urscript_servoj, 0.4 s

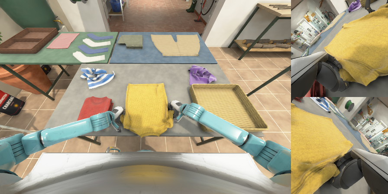R joints 18 43 -50 109 13 -55 43, 406 -188 818, 0 0 -100, 96 27 0, 41, tips 16 19 124, 21 74 125, 4 74 125. L joints 26 47 -70 117 4 -60 63, 361 163 819, 0 0 -100, -97 25 0, 44, tips 15 -17 124, 21 -76 125, 4 -76 125. Torso joints 389. Base. Head 0 56. Camera 114 0 1433, 56 0 -83, 0 -100 0
servoj([0.3077, 0.7444, -0.8765, 1.9108, 0.2278, -0.9620, 0.7433]) # right
rq_move(147) # right
set_thumb([0.016, 0.019, 0.124]) # right
set_index([0.021, 0.074, 0.125]) # right
set_middle([0.004, 0.074, 0.125]) # right
servoj([0.4517, 0.8227, -1.2150, 2.0421, 0.0638, -1.0494, 1.1044]) # left
rq_move(139) # left
set_thumb([0.015, -0.017, 0.124]) # left
set_index([0.021, -0.076, 0.125]) # left
set_middle([0.004, -0.076, 0.125]) # left
set_torso([0.389])
set_base([0.000, 0.000, 0.0000])
set_head([0.0013, 0.9792])

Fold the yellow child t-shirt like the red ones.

servoj([0.3062, 0.7409, -0.8771, 1.9040, 0.2241, -0.9570, 0.7430]) # right
rq_move(167) # right
set_thumb([0.016, 0.023, 0.124]) # right
set_index([0.021, 0.070, 0.125]) # right
set_middle([0.004, 0.069, 0.125]) # right
servoj([0.4490, 0.8208, -1.2155, 2.0364, 0.0600, -1.0442, 1.1052]) # left
rq_move(161) # left
set_thumb([0.015, -0.022, 0.124]) # left
set_index([0.021, -0.071, 0.125]) # left
set_middle([0.004, -0.072, 0.125]) # left
set_head([0.0030, 0.9767])
